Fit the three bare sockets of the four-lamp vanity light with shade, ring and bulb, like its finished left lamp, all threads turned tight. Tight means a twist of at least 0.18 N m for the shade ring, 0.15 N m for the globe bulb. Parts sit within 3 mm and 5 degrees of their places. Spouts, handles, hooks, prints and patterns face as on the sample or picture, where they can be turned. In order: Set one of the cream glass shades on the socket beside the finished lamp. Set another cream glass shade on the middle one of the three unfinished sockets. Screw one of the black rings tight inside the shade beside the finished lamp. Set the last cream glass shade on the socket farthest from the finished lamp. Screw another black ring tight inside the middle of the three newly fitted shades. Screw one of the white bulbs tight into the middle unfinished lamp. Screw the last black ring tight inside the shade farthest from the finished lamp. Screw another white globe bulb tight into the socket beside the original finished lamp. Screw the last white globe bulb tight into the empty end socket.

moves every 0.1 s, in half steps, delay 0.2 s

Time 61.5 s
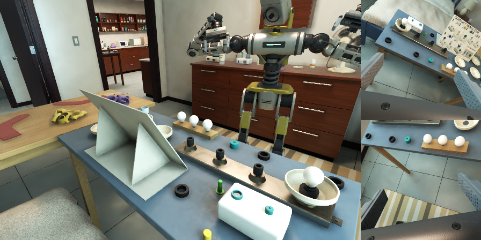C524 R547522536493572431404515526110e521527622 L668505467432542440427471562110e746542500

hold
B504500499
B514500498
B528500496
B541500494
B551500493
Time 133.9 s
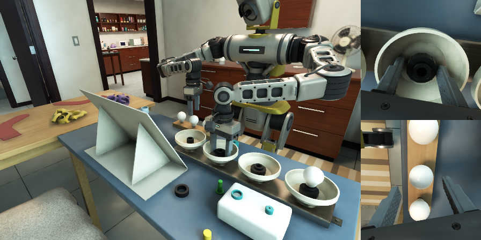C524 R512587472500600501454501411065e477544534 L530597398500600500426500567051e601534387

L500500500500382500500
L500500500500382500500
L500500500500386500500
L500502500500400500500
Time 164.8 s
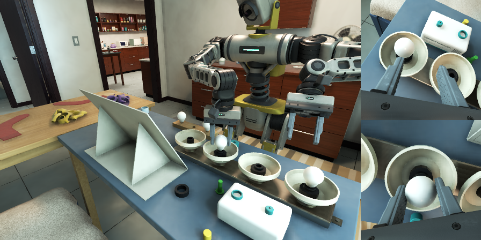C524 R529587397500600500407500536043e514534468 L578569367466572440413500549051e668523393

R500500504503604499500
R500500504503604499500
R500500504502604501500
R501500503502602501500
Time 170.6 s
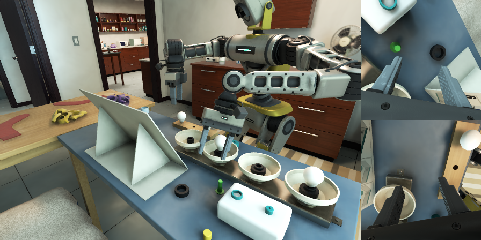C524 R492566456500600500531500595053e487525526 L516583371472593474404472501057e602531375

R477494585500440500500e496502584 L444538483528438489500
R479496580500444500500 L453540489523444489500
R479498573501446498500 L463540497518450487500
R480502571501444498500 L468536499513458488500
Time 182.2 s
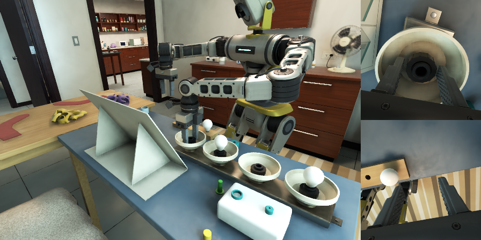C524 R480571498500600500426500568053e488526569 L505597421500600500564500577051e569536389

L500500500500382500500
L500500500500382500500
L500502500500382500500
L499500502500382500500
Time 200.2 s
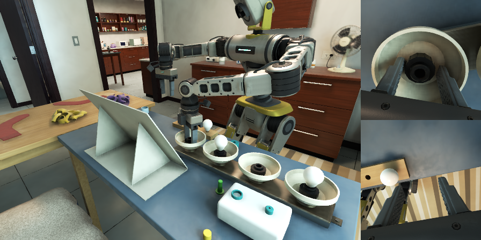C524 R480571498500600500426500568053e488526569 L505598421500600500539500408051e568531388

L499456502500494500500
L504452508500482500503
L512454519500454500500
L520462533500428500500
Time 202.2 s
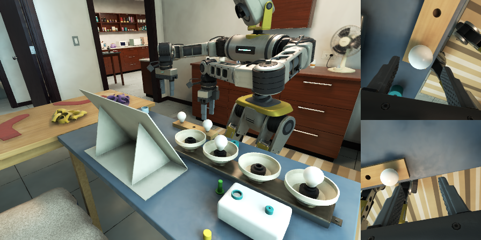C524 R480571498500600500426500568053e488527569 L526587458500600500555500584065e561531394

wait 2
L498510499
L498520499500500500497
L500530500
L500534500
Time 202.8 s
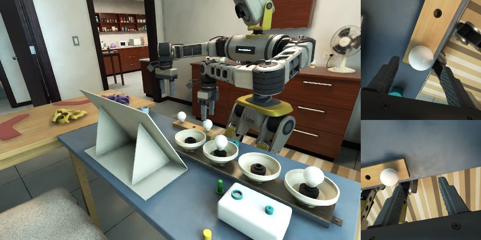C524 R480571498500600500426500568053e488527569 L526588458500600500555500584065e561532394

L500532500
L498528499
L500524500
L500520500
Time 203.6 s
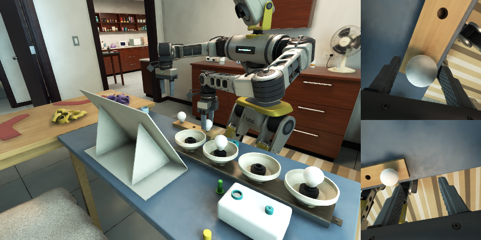C524 R480571498500600500426500568053e488527569 L526599458500600500555500583062e562537395

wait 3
L500500500500500500495
hold
hold
L500486500
L500470500500496500500
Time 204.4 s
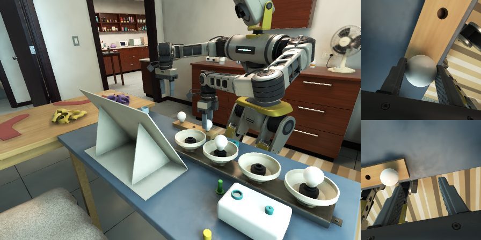C524 R480571498500600500426500568053e488527569 L526599458500600500555500583043e562537395

L503458493500480500500
L507454481500462500500
L515454461500438500500
L522458440501420498500
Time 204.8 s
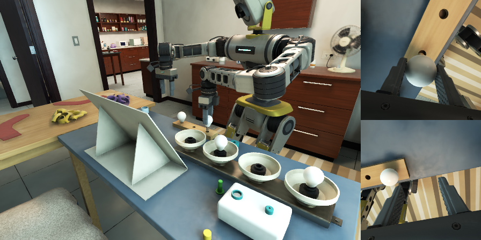C524 R480571498500600500426500568053e488527569 L527592457499600500546500589043e562535394

L526466426501412498500
L528472419498412499500e572478450
L532476416498412499500
L532476416500410500500
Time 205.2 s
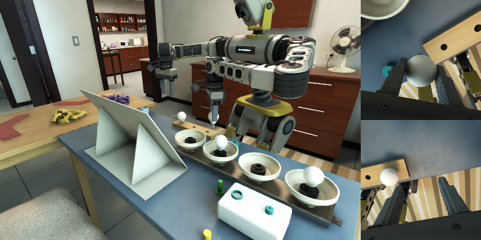C524 R480571498500600500426500568053e488527569 L531584445500600501496499600043e572531386

L532478414500410500500
L531478411499412497500
L530480413499412497500
L529482412500412500500
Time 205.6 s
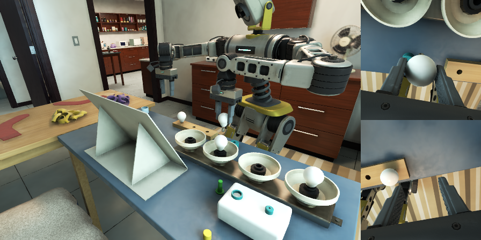C524 R480571498500600500426500568053e488527569 L539578424499600500428500569043e591528377

L529484411500412500500
L529488411500410500500
L527492410498410499500
L527496412498412499500
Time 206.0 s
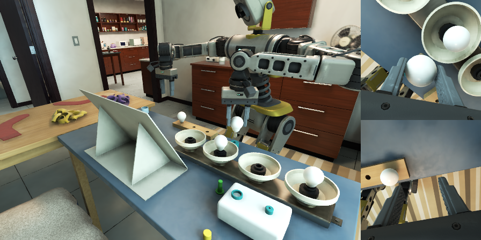C524 R480571498500600500426500568053e488527569 L544574407500600500401500517043e608525374

L526500414500412500500
L522504419500412500500e539488504
L520512430500416500500
L517522444498424499500
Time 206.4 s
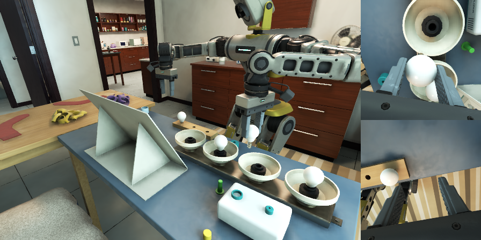C524 R480571498500600500426500568053e488527569 L551574385500600500418500443043e621523374

L511528466498446499500
L504526484500470500500
L501516496500488500500
hold
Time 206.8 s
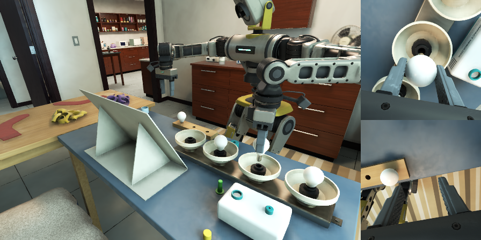C524 R480571498500600500426500568053e488526569 L554578375500600500452500412043e626523375

hold
hold
L500502500
L500506500
L500510500
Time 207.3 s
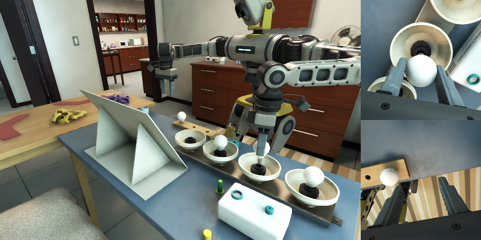C524 R480571498500600500426500568053e488526569 L554580374500600500457500410043e626523375

L499510502
L499510502
L500510500
L500512500
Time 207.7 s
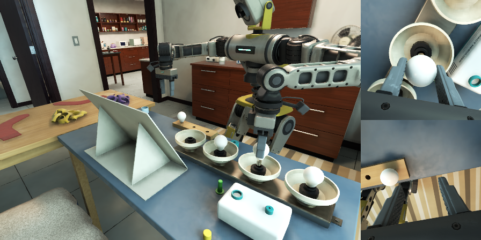C524 R480571498500600500426500568053e488526569 L554582375500600500457500410043e626523375

L500512500
L500510500
L500510500
L500510500
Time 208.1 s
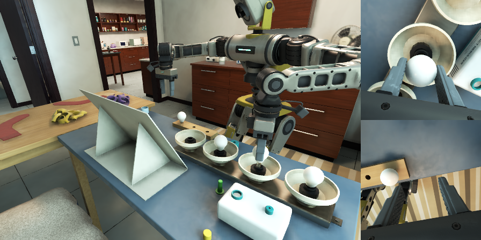C524 R480571498500600500426500568053e488526569 L554584375500600500457500410043e626524375

L500508500
L500508500
hold
L500500500
hold
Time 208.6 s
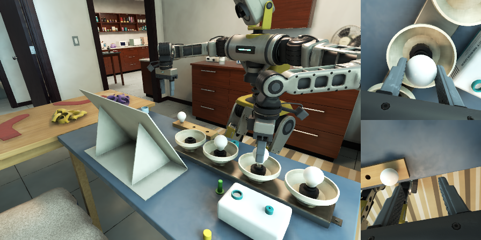C524 R480571498500600500426500568053e488526569 L554585375500600500457500410043e626524375

hold
hold
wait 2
R506502496500488500500 L499502502500538500500
R512508490500472500503 L499502502500576500500
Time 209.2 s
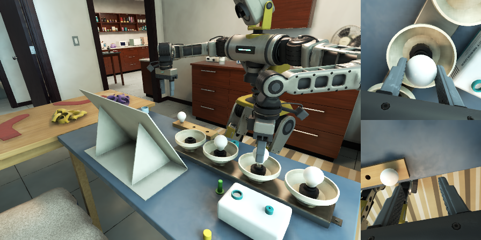C524 R480571498500600500426500568053e488526569 L554585375500600500457500410043e626524375

R523514483500450500500 L499502502500598500500
R534518478500430500500 L499502502500610500500
R538522474500418500500 L500502500500616500500
R538524472500414500505 L499502502500618500500
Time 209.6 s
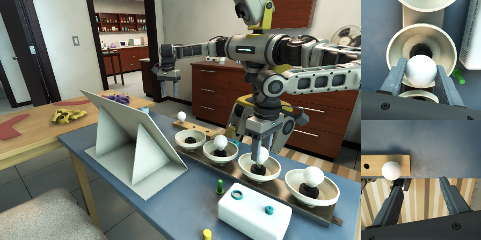C524 R483573496500600500414500550056e488527567 L554585375500600500420500440043e626524375

R540526472500414500500 L499502502500618500500
R538528474498414499500 L499502502500618500500
R533532476498416499500 L499502502500618500500e498496499
R526536482500424500503 L499502502500618500500
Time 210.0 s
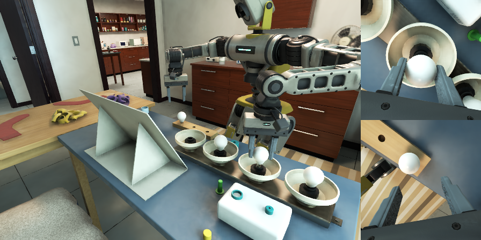C524 R492579489500600500402500480061e487530561 L554586375500600500406500534043e626525375

R517534489500446500500 L499502502500616500500
R508528496500472500500 L500502500500616500500
R501514498500490500500 L500502500500618500500
R500504500 L499502502500618500500
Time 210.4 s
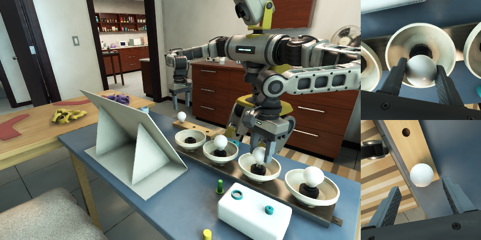C524 R497586486500600500422500437064e486533557 L554586375500600500467500594043e626524375

L499502502500618500500
L499502502500618500500e496494499
L500502500500616500500
L500502500500616500500
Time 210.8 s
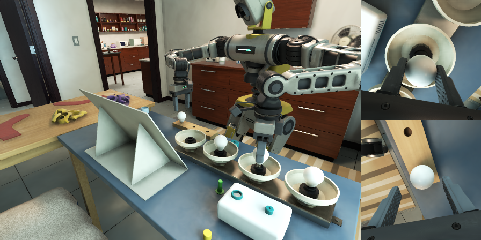C524 R497587486500600500424500435064e487534557 L554586375500600500553500585043e626525375

L500502500500618500500
L499502502500618500500
L499502502500616500500
L499502502500618500500
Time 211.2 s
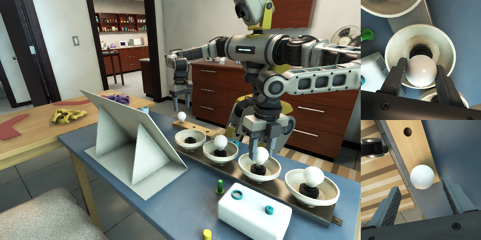C524 R497587486500600500424500435064e487534557 L554586375500600500599500513043e626524375

L500502500500618500500
L500502500500614500500
L500502500500600500500e498496499
L499502502500582500500
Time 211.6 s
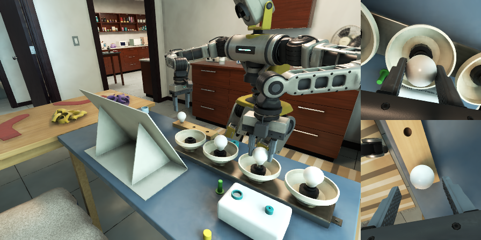C524 R497587486500600500424500435064e487534557 L554586375500600500573500432043e626524375

L499502502500556500500
L500502500500532500510
L500502500500508500500
L500502500500484500500
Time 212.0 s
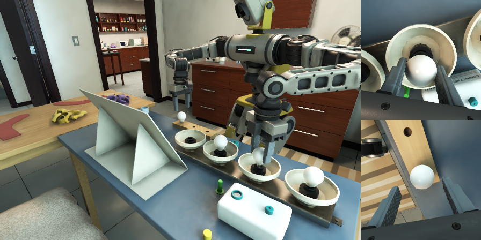C524 R497587486500600500424500435064e487534557 L554586375500600500528500404043e626524375

L498500499500454500500
L498498499500428500500
L500498500500406500500
L500500500500390500500
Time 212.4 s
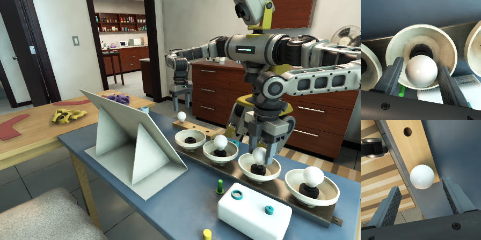C524 R497587486500600500424500435064e487534557 L554586375500600500548500412053e626524375

L500502500500384500500
L500500500500382500500e498496499
L500498500500382500500
L500500500500382500500
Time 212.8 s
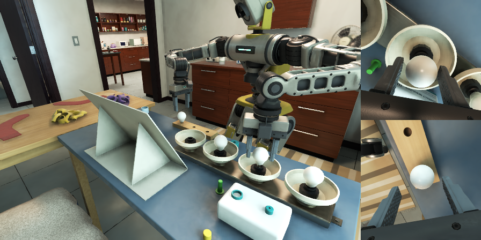C524 R497587486500600500424500435064e487534557 L554586375500600500597500475053e626525375

L500500500500382500500
L500500500500382500500
L500500500500382500500
L500500500500382500500
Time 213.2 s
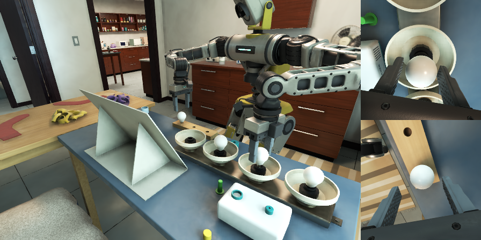C524 R497587486500600500424500435064e487534557 L554586375500600500580500560053e626524375

L500500500500382500500e498496499
L500500500500382500500
L500500500500382500500
L502502501500382500500
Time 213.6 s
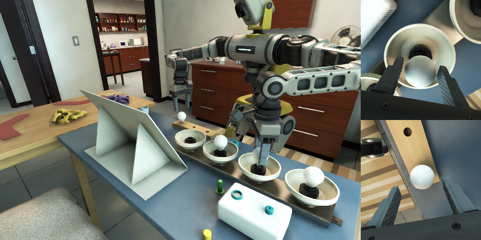C524 R497587486500600500424500435064e487534557 L554586375500600500503500600053e626524375

L500500500500382500500
L500500500500382500500
L500500500500384500500
L500500500500384500500e496494499
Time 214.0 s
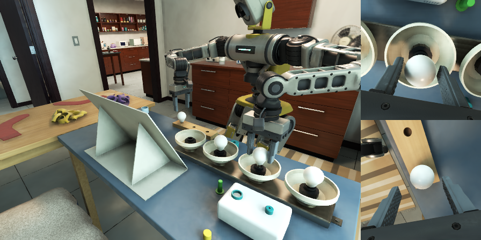C524 R497587486500600500424500435064e487534557 L554586375500600500432500573053e626525375

L500500500500382500500
L500498500500382500500
L500500500501382498500
L500502500501384498500
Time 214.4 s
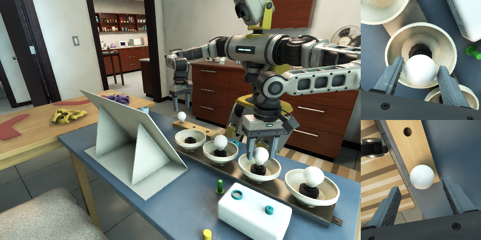C524 R497587486500600500424500435064e487534557 L554586375499600500400499493053e626524375

L500500500500398500500
L500498500500418500486
L500500500500444500500
L500502500500466500500
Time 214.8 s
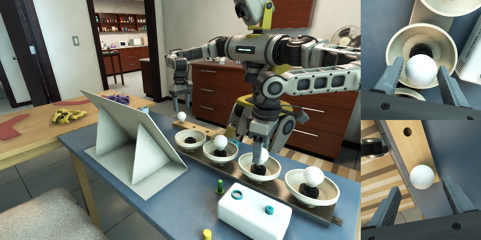C524 R497587486500600500424500435064e487534557 L554586375500600500445500416053e626525375

L500502500500484500500
L500502500500496500495
hold
hold
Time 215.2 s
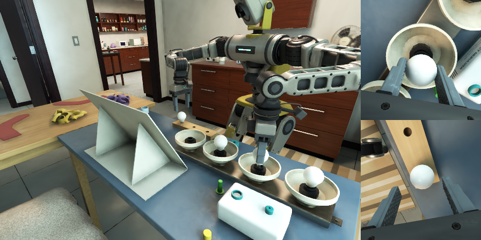C524 R497587486500600500424500435064e487534557 L554586375500600500465500406043e626525375

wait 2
L500502500500536500500
L500502500500572500500
L500502500500594500500
L500502500500606500500e498496499
L500502500500610500500
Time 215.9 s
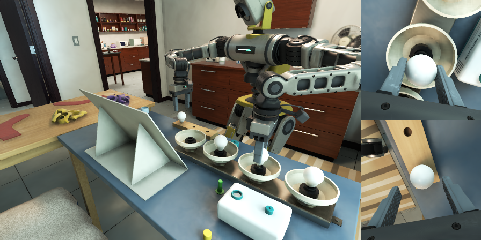C524 R497587486500600500424500435064e487534557 L554586375500600500435500424043e626525375

L500502500500610500500
L500502500500610500500
L500502500500610500500
L498502499500610500500
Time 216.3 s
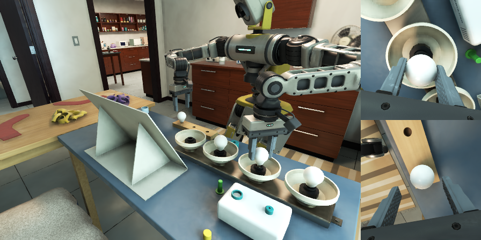C524 R497587486500600500424500435064e487534557 L554586375500600500400500496043e626525375

L498502499500610500500
L498502499500610500500e503494499
L498502499500610500500
L498502499500610500500
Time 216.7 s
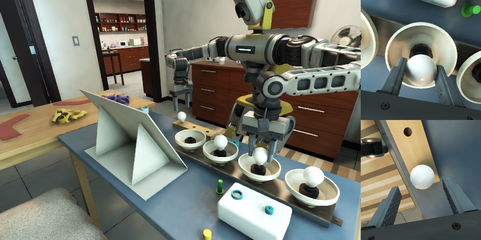C524 R497587486500600500424500435064e487534557 L554586375500600500430500571043e626525375

L498502499500610500500
L497502501500610500500
L497502501500612500500
L497502501500612500500
